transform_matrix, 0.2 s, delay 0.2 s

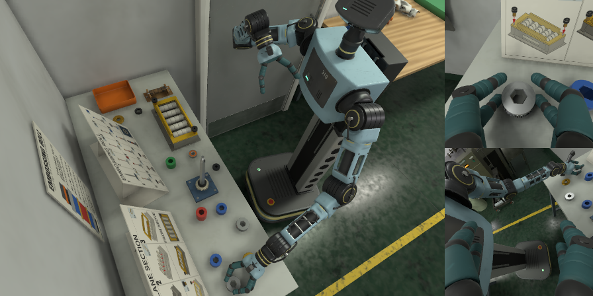R 292 22 1213, -26 73 -63, 91 -3 -41, 112, tips 19 -66 131, 19 66 131, -19 66 131, -19 -66 131. L 574 573 796, 78 32 -54, 38 -93 0, 32, tips 19 24 131, 19 -24 131, -19 -32 133, -19 31 133. Base. Camera 719 673 1893, -19 -52 -83, -97 25 7
right matrix: 0.314 0.912 -0.263 0.292 0.687 -0.026 0.726 0.022 0.656 -0.409 -0.635 1.213; gripper: 0.112; thumb: 0.019 -0.066 0.131; index: 0.019 0.066 0.131; middle: -0.019 0.066 0.131; ring: -0.019 -0.066 0.131
left matrix: 0.497 0.377 0.781 0.574 0.205 -0.926 0.317 0.573 0.843 0.003 -0.538 0.796; gripper: 0.032; thumb: 0.019 0.024 0.131; index: 0.019 -0.024 0.131; middle: -0.019 -0.032 0.133; ring: -0.019 0.031 0.133
base: 0.000 0.000 0.000

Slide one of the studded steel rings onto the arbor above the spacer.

right matrix: 0.313 0.913 -0.263 0.293 0.687 -0.026 0.726 0.023 0.656 -0.408 -0.635 1.212
left matrix: 0.500 0.369 0.783 0.575 0.202 -0.929 0.309 0.562 0.842 0.003 -0.539 0.811; gripper: 0.042; thumb: 0.019 0.029 0.131; index: 0.019 -0.029 0.131; middle: -0.019 -0.010 0.126; ring: -0.019 0.010 0.126
